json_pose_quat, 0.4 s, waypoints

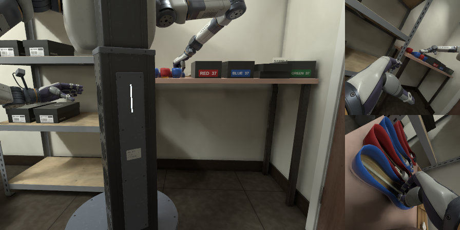R 409 -509 842, 27 -19 -95, 68 73 5, 0, tips 15 38 123, 17 55 125, 6 45 63, -10 43 56, -22 42 50. L 237 123 764, -30 -93 -23, -87 36 -34, 96, tips 15 12 123, 21 -106 124, 4 -106 125, -13 -107 122, -28 -104 102. Base. Camera -727 171 854, 85 -47 -21, -49 -87 0
{"right": {"position": [0.409, -0.509, 0.842], "rotation": [0.161, 0.367, 0.916, -0.037], "gripper": 0.000, "thumb": [0.015, 0.038, 0.123], "index": [0.017, 0.055, 0.125], "middle": [0.006, 0.045, 0.063], "ring": [-0.010, 0.043, 0.056], "little": [-0.022, 0.042, 0.050]}, "left": {"position": [0.237, 0.123, 0.764], "rotation": [0.428, 0.343, -0.707, 0.447], "gripper": 0.096, "thumb": [0.015, 0.012, 0.123], "index": [0.021, -0.106, 0.124], "middle": [0.004, -0.106, 0.125], "ring": [-0.013, -0.107, 0.122], "little": [-0.028, -0.104, 0.102]}, "base": [0.000, 0.000, 0.000]}

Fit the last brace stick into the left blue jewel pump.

{"right": {"position": [0.409, -0.509, 0.841], "rotation": [0.157, 0.367, 0.916, -0.036], "gripper": 0.007, "thumb": [0.015, 0.031, 0.124], "index": [0.015, 0.061, 0.126], "middle": [0.006, 0.045, 0.062], "ring": [-0.010, 0.044, 0.055]}, "left": {"rotation": [0.427, 0.341, -0.710, 0.444]}}
